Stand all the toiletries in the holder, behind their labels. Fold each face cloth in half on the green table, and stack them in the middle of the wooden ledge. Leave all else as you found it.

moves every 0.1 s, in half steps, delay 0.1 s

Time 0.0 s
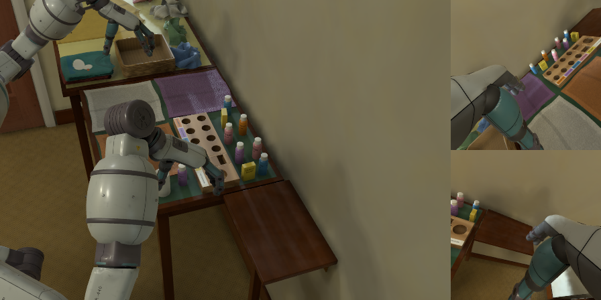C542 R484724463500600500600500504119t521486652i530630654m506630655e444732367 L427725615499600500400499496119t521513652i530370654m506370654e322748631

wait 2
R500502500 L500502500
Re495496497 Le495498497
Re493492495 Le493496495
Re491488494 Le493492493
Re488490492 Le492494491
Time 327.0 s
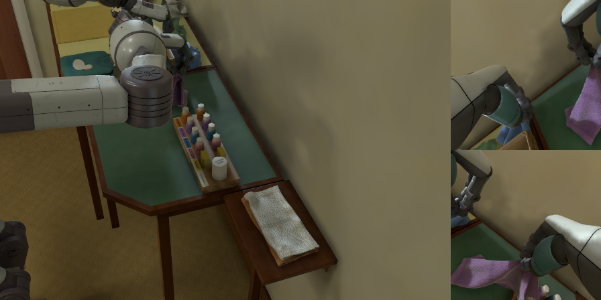C542 R467735604520598507587479545000t521552653i530572656m506572653e462668477 L452735648520598508404521481000t520448653i531438655m506438653e302681658

R464498484502500491500 L464498482502500491500t502491497i498505497m500501500
R464500484500500492500 L462500483502500491500
R464500484500500492500 L464500482502500491500t502489496i499507496
R462502483503500493500e498500502 L464502482503500493500t502491497i500507497
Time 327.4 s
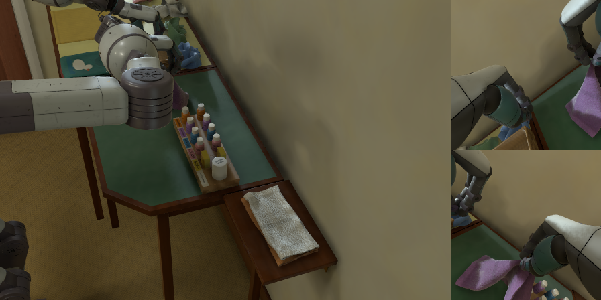C542 R460734601526596509585473544000t521552653i530572656m506572653e463669477 L445734645527596510406528482000t520448653i530436655m506438653e294674658

R464504480503500493500 L464504480501500494500t501499499i500502499m499499500
R466504482502500491500 L464504480503502493500t501500500
R466504482500500492500 L466504480501502494500i500501499
R466504484501500494500 L468502484501500494500
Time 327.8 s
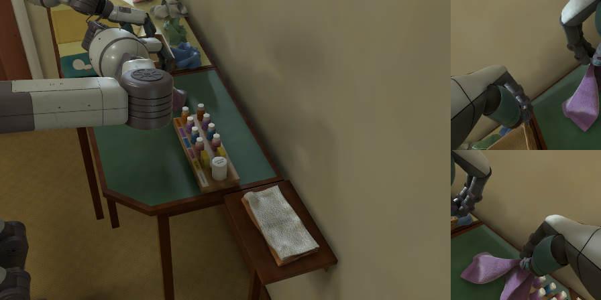C542 R453734597532594511583466544000t521552653i530572656m506572653e462670477 L437734641532594512408534483000t520449652i530435655m505437653e286663658

R473504485501500494500e499500506 L471502487501500494500
R475504486501500496500e497500507 L475504488503500495500m501500500
R480502490501500496500e497500507 L479504488501500496500
R482500491501500496500e497502507 L482502491502500498500
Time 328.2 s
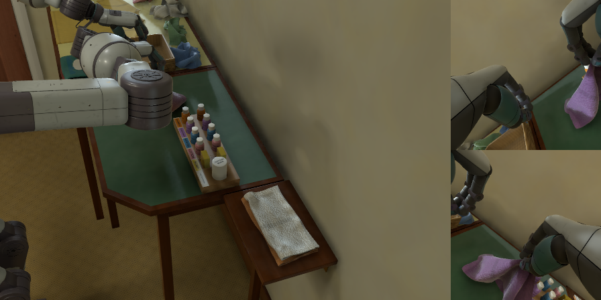C542 R447735594536593512582462543000t521552653i530572656m506572653e462670478 L432735639536592513409538483000t520449652i531435654m506437654e283656658

R484504493e497504507 L484506491500500498500
R489502496500500498500e499502504 L489502494502500498500
R491500498500500498500e499500504 L491500496
R493502497
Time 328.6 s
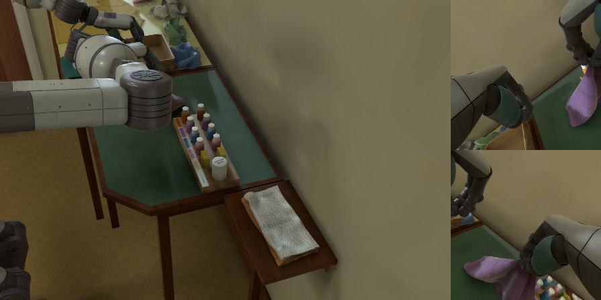C542 R445735593538592513581461543000t521552653i530572656m506572653e462671479 L429735637538591514410540483000t520449653i531435654m506437654e282653658

L498500498
hold
hold
hold
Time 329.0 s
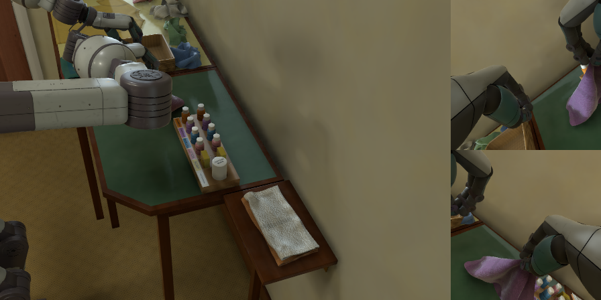C542 R444735593538592513581460543000t521552653i530572656m506572653e462671479 L429735637538591514410540483000t520449653i531435654m506437654e282652658

hold
hold
hold
hold
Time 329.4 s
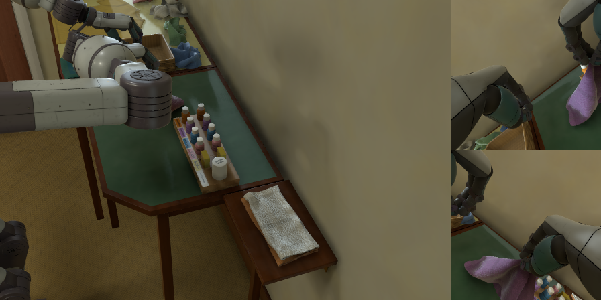C542 R444735593538592513581460543000t521552653i530572656m506572653e462671479 L429735637538591514410540483000t520449653i531435654m506437654e282652658

hold
hold
hold
hold
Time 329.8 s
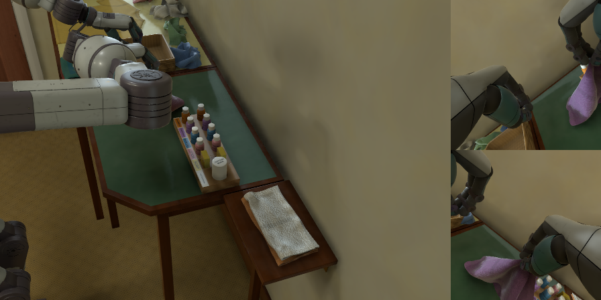C542 R444735593538592513581460543000t521552653i530572656m506572653e462671479 L429735637538591514410540483000t520449653i531435654m506437654e282652658

hold
R500498500 L498500500t501501500i500501500m500498501
R498496498 L498498500t500512501i500489502m499487502
R498494498 L496496501t501525502i500477502m499471504
R496492499 L494496501t501528501i500468500m500469501
R496488499 L492494500t500525500m500480499
